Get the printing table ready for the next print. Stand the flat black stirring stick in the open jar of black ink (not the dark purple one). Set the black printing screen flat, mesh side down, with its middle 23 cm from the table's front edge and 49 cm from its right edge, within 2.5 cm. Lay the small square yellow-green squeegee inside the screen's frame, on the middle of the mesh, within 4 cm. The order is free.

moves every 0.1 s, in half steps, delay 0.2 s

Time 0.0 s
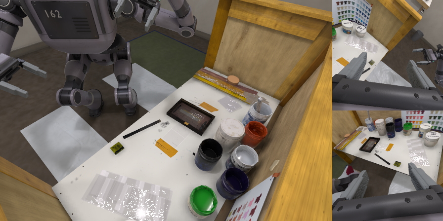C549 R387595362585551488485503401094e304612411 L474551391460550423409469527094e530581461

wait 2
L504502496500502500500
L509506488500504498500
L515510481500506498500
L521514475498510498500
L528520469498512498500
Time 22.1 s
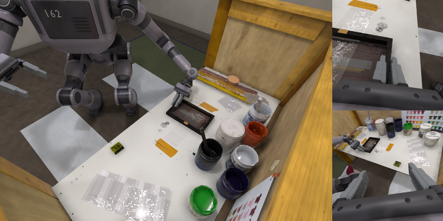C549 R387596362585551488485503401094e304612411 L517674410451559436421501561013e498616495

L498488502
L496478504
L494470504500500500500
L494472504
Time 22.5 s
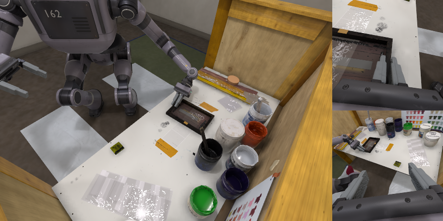C549 R387596362585551488485503401094e304612411 L516673410451559436421500561013e498615496

L496482504
hold
hold
hold
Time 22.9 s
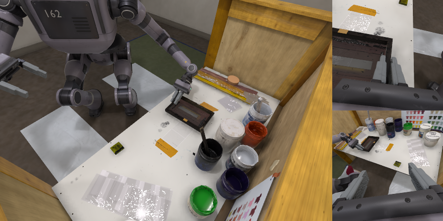C549 R387596362585551488485503401094e304612411 L515668411451560437421500561013e498613499

L493500486
L484500469
L469498446498500498500
L458498428
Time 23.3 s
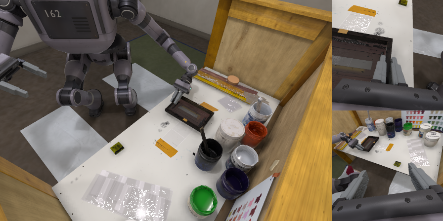C549 R387596362585551488485503401094e304612411 L514668409451559437421500561013e498614497

L448500415e498526456
L446500409e497528448
L445500407e497526442
L448498409e497522440
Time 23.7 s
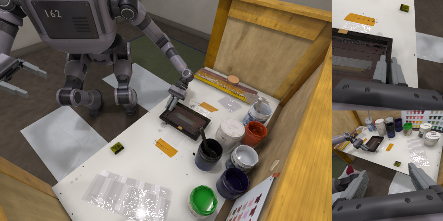C549 R387596362585551488485503401094e304612411 L505669393451560437421500562013e498619488

L450504415
L456510424
L467520442
L478524463
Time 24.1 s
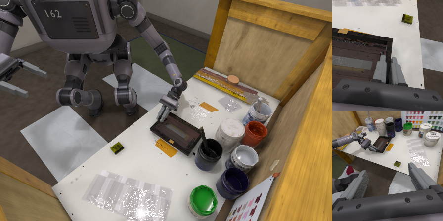C549 R387595362585551488485503401094e304612411 L493669374451560437421500562013e497623475

L491522484498498500500
L498516494500498500525
hold
hold
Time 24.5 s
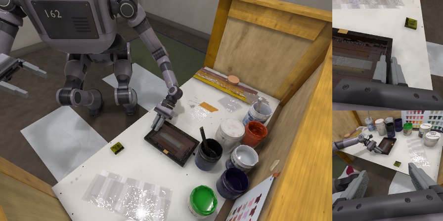C549 R387596362585551488485503401094e304612411 L489673367451559436421500561013e495625470

hold
hold
hold
hold
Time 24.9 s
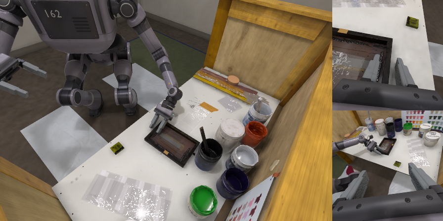C549 R387596362585551488485503401094e304612411 L489674367451560436421500561038e495625469

hold
L498490500
L494480500500500500503
L486468493500502500500
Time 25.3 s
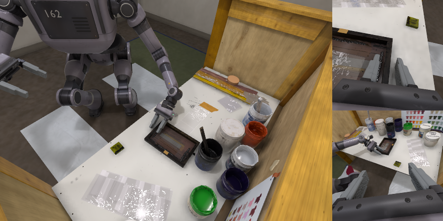C549 R387596362585551488485503401094e304612411 L489674367451560436421500561038e495625470

L473464485500504500510
L453468472498506500500
L434478461498508502510e482512467
L418488452498508502500e470516454
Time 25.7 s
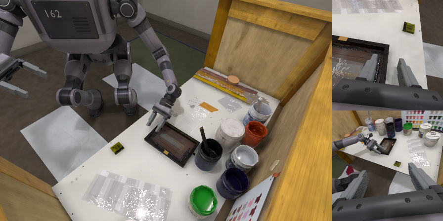C549 R387596362585551488485503401094e304612411 L485667365450560437422500562048e496625469

L412496450500508502509e469516448
L410500448500510502500e467514444
L410502448498510502507
L416506450498508502500
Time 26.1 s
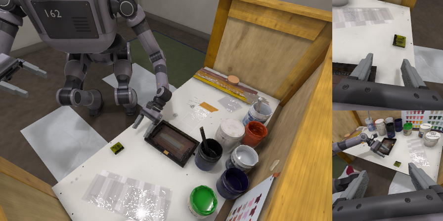C549 R387596362585551488485503401094e304612411 L467665354445558440426500567067e489628458

L422512454498508500500
L436518463500506500500
L455524474
L473524485
